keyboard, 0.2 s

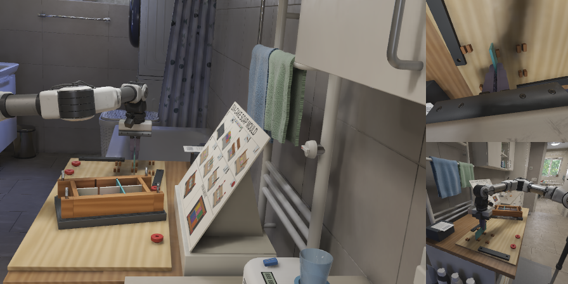R -241 481 1611, 0 100 0, -99 0 -12, 3. Camera 552, 2 25 97, 100 -7 0

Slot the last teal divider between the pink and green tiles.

> a1 r16 s16 q1 x3
